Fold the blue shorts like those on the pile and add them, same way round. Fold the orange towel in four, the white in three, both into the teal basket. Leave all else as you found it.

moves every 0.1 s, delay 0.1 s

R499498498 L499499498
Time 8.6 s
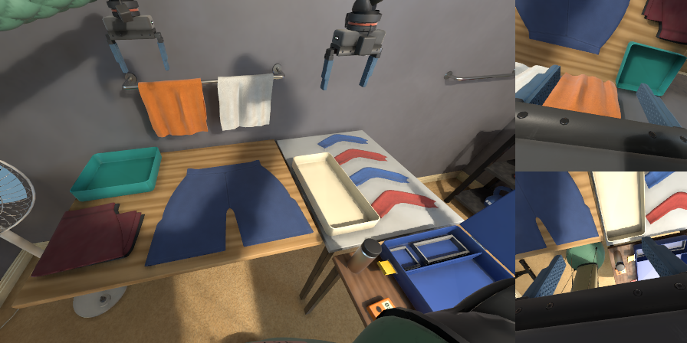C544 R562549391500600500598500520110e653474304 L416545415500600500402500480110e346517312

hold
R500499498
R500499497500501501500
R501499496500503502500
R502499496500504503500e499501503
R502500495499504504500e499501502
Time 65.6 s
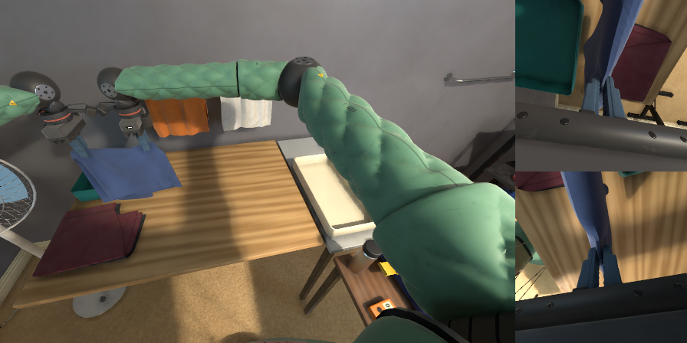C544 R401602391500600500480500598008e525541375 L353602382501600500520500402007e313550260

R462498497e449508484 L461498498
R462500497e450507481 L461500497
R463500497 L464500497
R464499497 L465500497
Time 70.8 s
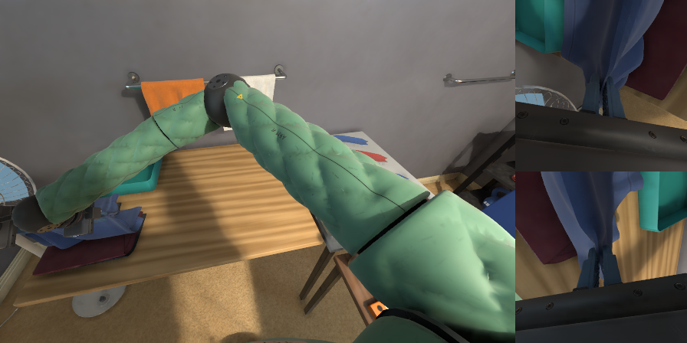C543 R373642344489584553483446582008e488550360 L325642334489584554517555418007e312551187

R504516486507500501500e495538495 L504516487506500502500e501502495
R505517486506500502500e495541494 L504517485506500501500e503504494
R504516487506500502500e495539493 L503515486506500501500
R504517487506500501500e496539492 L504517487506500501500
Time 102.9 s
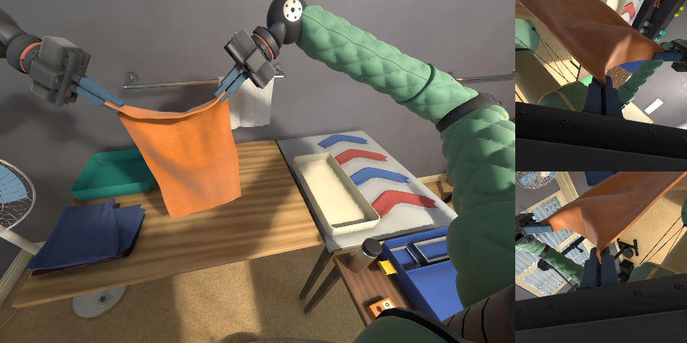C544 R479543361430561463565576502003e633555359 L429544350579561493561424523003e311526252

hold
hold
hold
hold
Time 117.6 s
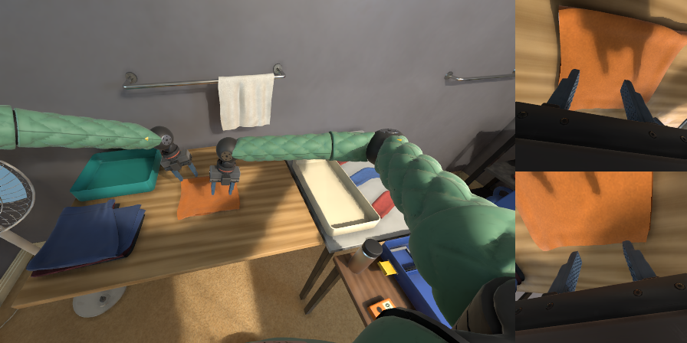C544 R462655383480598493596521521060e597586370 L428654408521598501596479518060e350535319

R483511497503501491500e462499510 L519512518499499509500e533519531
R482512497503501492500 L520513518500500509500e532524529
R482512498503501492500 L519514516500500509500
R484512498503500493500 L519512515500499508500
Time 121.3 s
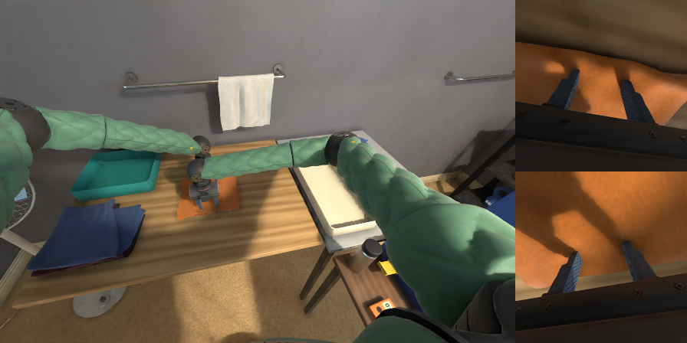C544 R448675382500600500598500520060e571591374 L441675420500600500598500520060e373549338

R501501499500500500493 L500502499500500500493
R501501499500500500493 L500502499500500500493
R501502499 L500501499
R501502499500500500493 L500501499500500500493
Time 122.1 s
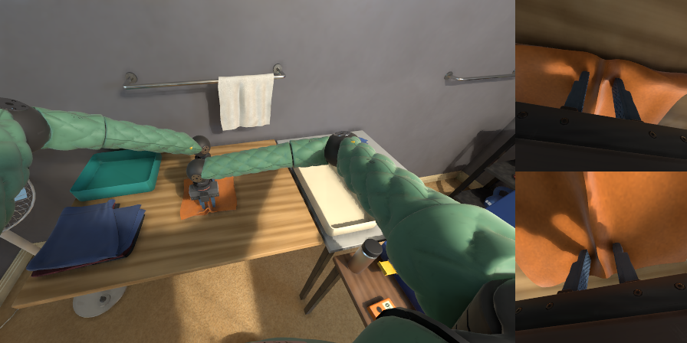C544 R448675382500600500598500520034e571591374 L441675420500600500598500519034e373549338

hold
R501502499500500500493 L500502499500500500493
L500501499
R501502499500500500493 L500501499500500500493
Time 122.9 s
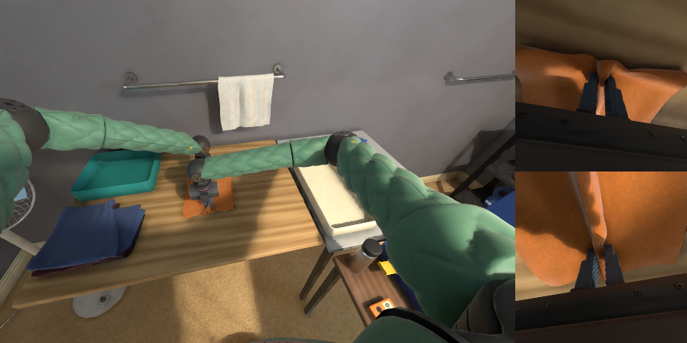C544 R448675382500600501598500520012e570591374 L441675420500600500598500520012e373549338

hold
R500501498500500501497
L500501499
R501502498499500500497 L500501499500499500496
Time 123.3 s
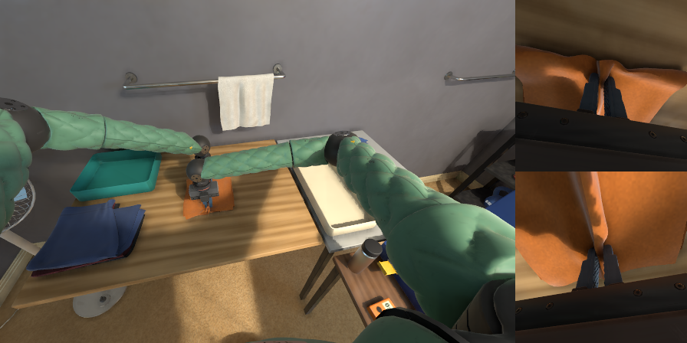C544 R448675382499600501598501520009e571591374 L441674420500600500598500519010e373549338

hold
R500502498500500500497
hold
hold
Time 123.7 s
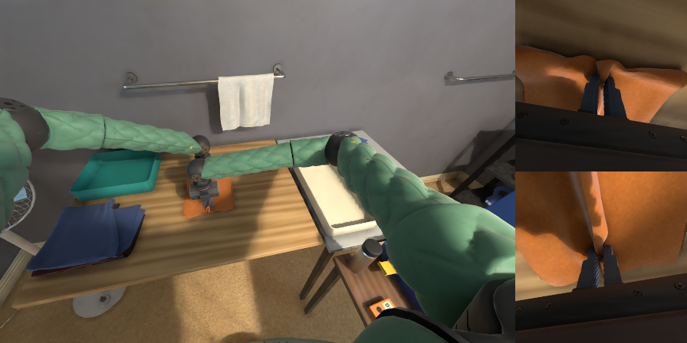C544 R448675382499600501598500520008e571591374 L441674420500600500598500520010e373549338

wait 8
R501499498 L500499499
R501495498 L500496499
R500489498 L500489500501500500500
R500482498499499500500 L501482500501500501497
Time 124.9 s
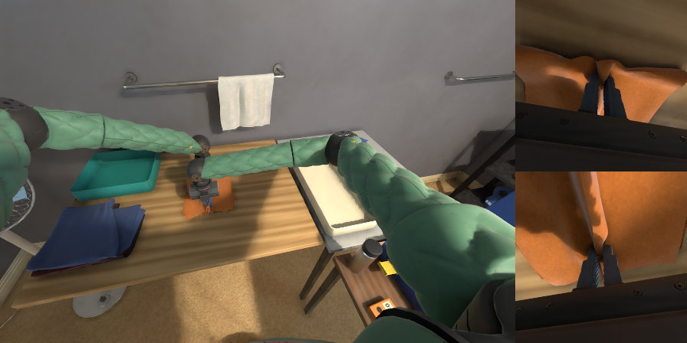C544 R448673381499600501598500520008e571590374 L441673419500600500598500520009e372548337

R501475498499499500497 L501475499501500501497
R501471499 L501470499500500500497
R501469499e498486504 L501467499
R501468499500499499500 L500467499500499500497
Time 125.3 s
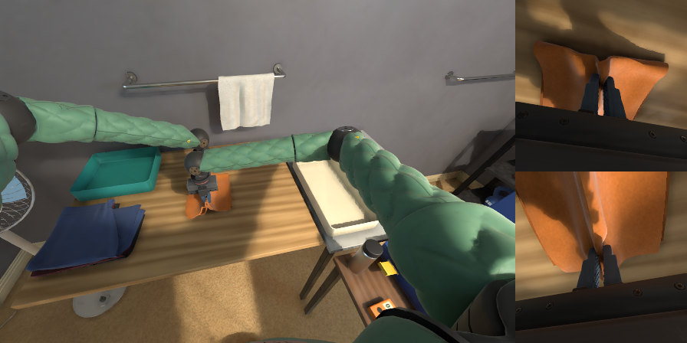C544 R448663381499600500598501520008e572584375 L441663419500600500598500520008e370541335

R501467500500498499500 L499467499501498500500
R501468500499497500500 L498469498500497500500
R502468499499496500500 L497468499500496500500e501488499
R503470499500495500500 L496469498500495500500
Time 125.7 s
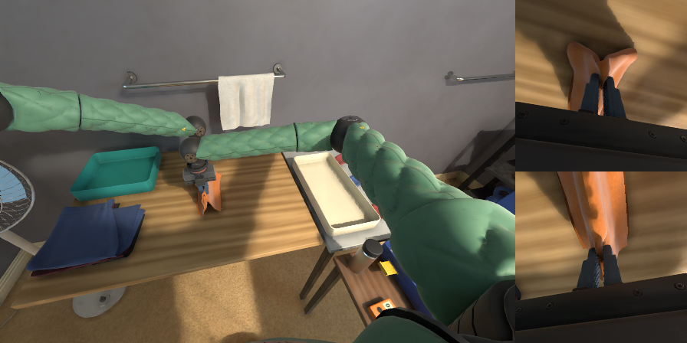C544 R448650381500600500597500523008e573579376 L440650419500600501597500523008e368535333

R501470500500493500500 L494469497500493500500
R500474500500490500500e495485503 L490473497500490500500
R499476502500487499500e494485503 L486476498500487500500
R499479504500486499500 L483478497500486500500
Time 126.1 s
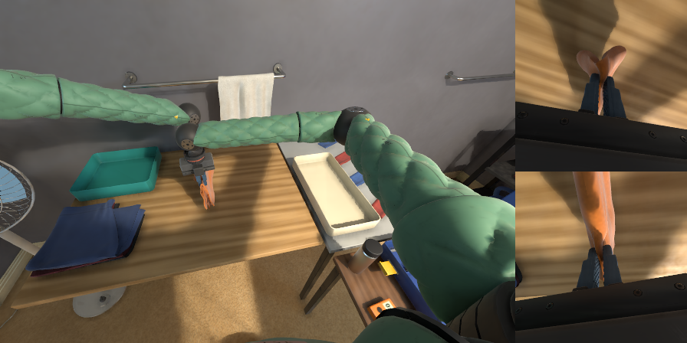C544 R448636382500600500593500536008e573569378 L436636418500600501594500535008e363525328

R497480505499485500500 L480480497500486500500
R497482507500485500500 L478482497500485500500
R497484508500485500500 L476484497500485500500
R496487508500485500500 L477487496500486500500
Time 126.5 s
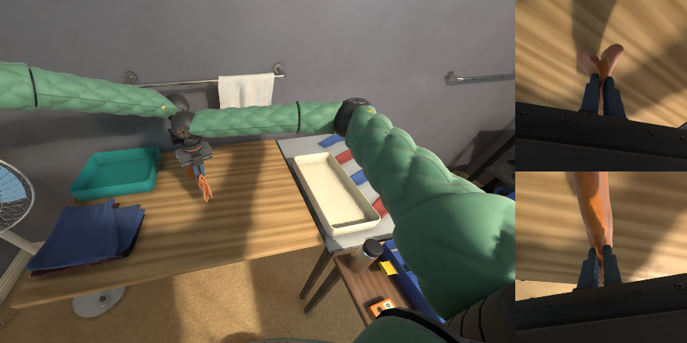C544 R447628385500600499583500556008e572565379 L427628418500600501583500555008e357520322

R496490508500486500500 L478489496500485500500
R495491509500485500500 L479491496500485500500e495500496
R494493510500485500500 L479493495500485500500e496500497
R493493510500485500500 L480493495500485500500e494504496
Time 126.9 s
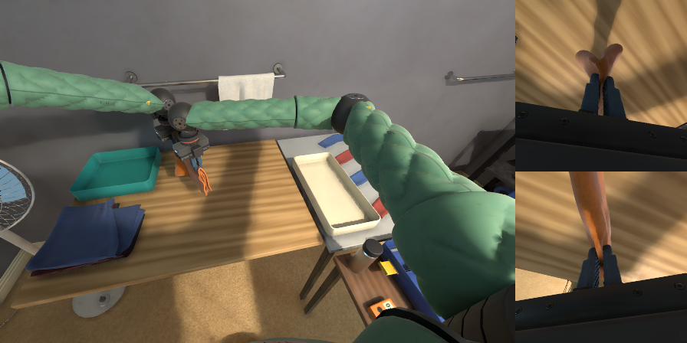C544 R444625390500600499569500573008e569563379 L417625416500600501569499572008e352518317

R492494510500485500500 L480493495500485500500e491513496
R491494511501485501500 L479494495500485500500e488517494
R490495512501486501500 L479495495500485500500e490515495
R489496512500485500500 L480495494500485500500
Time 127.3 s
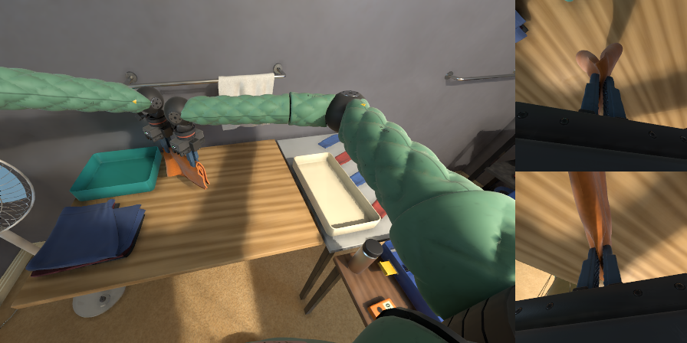C544 R440623395500600499551501586008e565561379 L407623415500600501552499586008e346520311

R489497513500485500500 L481496495500485500500
R490497512501485500500 L483497495500486501500
R490497512502485500500e480498500 L483497495501485501500
R489498512502486500500 L483498495502485500500
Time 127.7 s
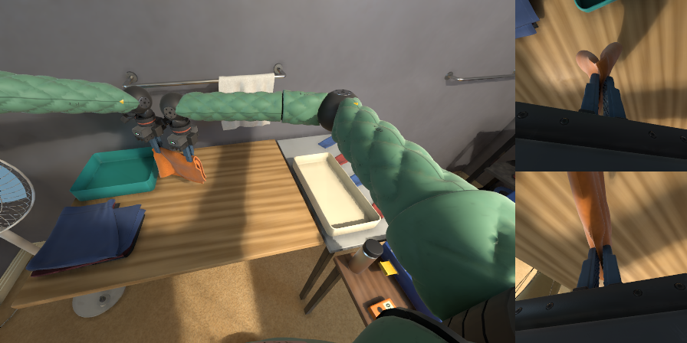C544 R435622400501600500530500595008e559560380 L399622413500600501532499595008e342520306

R488498513502485500500 L483498494503485500500
R487499512503485500500 L484498494503485500497e492512495
R487498512503486500500 L484498494502485500500e489518493
R486498512503486500500 L485499493502486500500
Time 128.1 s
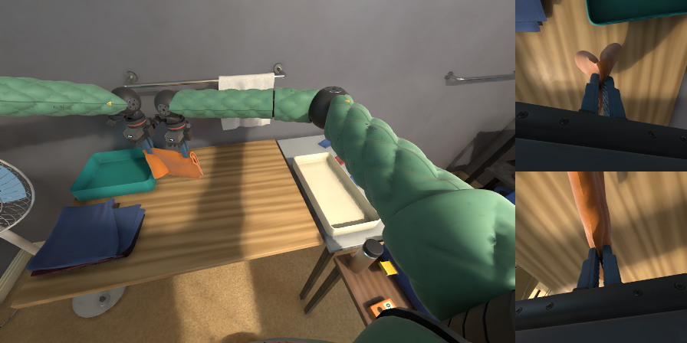C544 R429622407500600503509497600008e552559380 L391622411499600505509496599008e336522300

R486499512503486501500 L487499493503486500500
R488499512502486501500 L488497493503486500500
R490498510502488500500 L490497494502488500500
R491498508502491500500 L493498495502491500500
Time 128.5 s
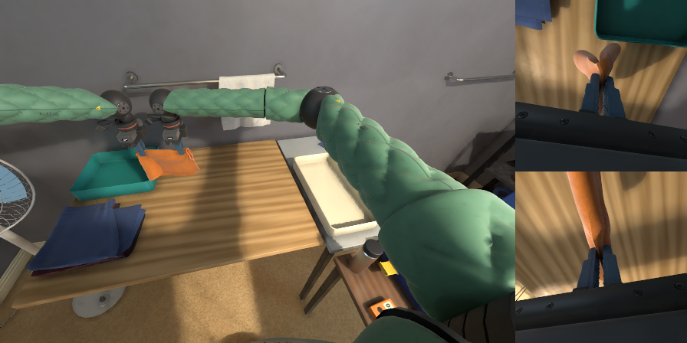C544 R423623412499600506488494599008e546559379 L385622408499600508488492599008e333523295

R494498505502493500500 L495499496501494500500
R497498503 L497498498500496500500
R499498501501498500500
hold
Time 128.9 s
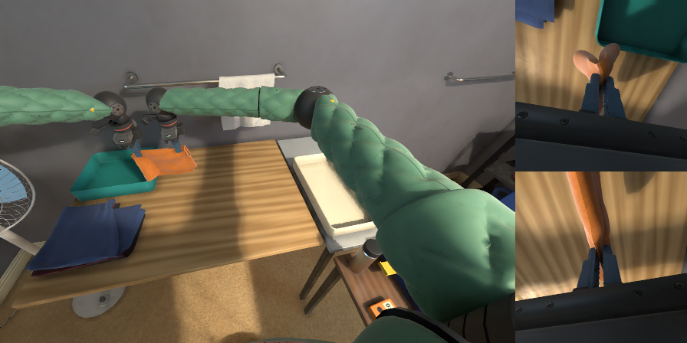C544 R420623415499600508480492598008e544559379 L382622407498600509481491598008e332523294

hold
hold
L501498498501499500500
hold
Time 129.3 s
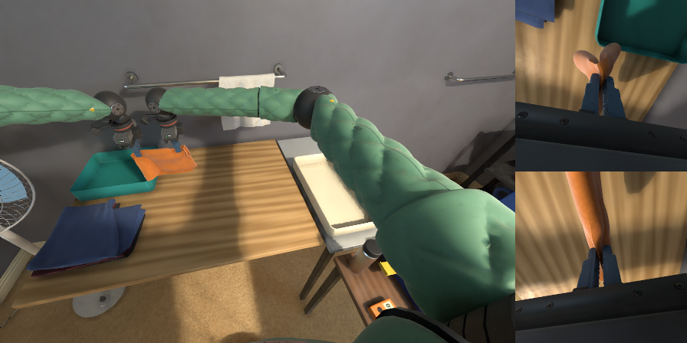C544 R420623415499600508480492598008e544558379 L382622407498600509481491598008e332523294

hold
hold
hold
hold
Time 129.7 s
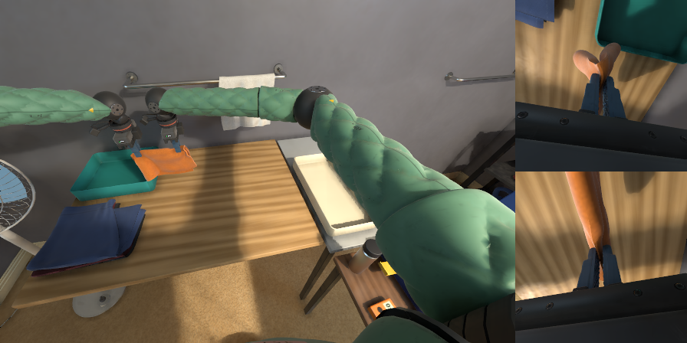C544 R420623415499600508480492598008e544559379 L382622407498600509480490598008e332523294

hold
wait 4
B501503500
B503509500
B506517500
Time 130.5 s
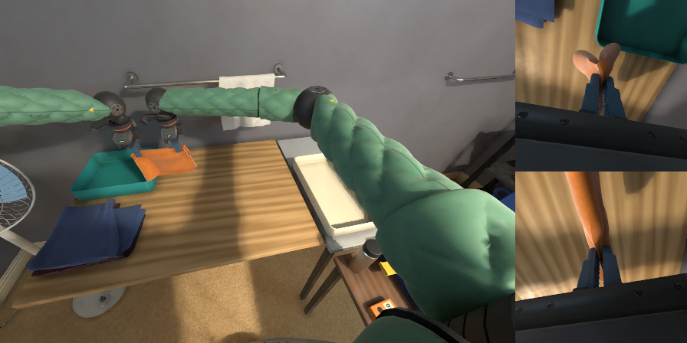C544 R420622415499600508480492598008e543559379 L382622407498600509480490598008e331523294

B508525500
B510531500
B512537500
B513541500
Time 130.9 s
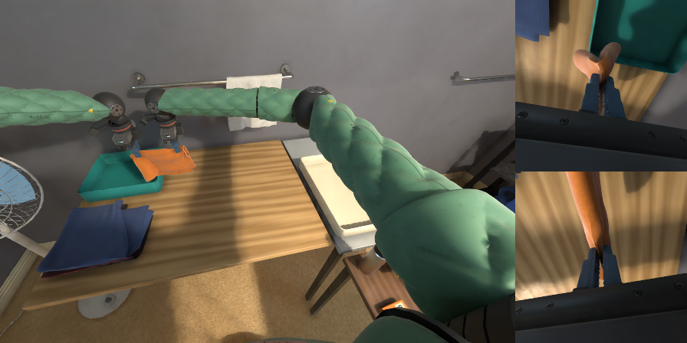C544 R419623415499600508480492598008e540559379 L381623407498600509480490598008e328523294

B514545500
L503497499 B515547500
B516549501
B515548501
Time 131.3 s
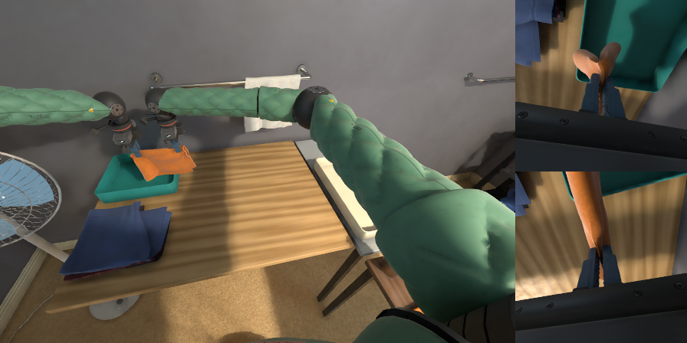C544 R419623415499600508480492598008e543559379 L382622407498600510480490598008e331523294

B515546500
B514543500
B512538501
B510532501
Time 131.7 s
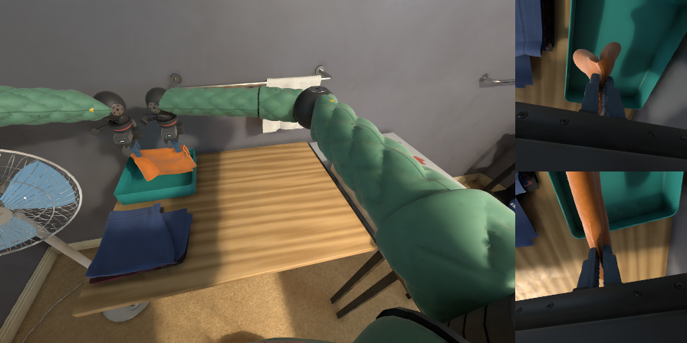C544 R420623415499600508480492598008e543558379 L383623407498600509480490598008e331523294

B509527500
B507520500
B504511500
hold
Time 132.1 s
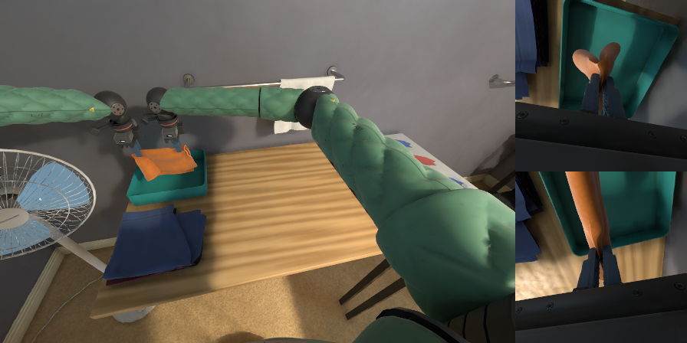C544 R421623415499600508480492598008e545558379 L383622407498600509480490598008e333522294

hold
hold
hold
hold
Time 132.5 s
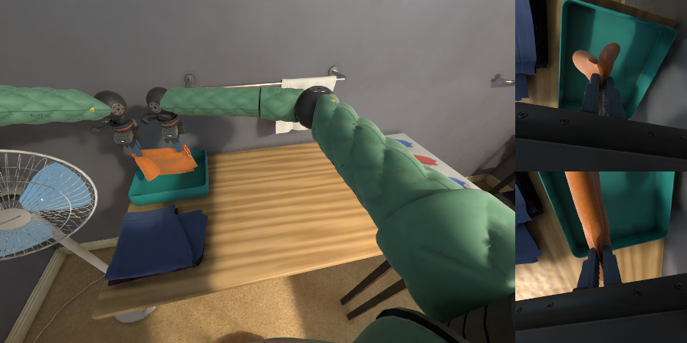C544 R420622415498600508480492598008e543558379 L382622407498600510480490598008e331523294

hold
hold
hold
hold
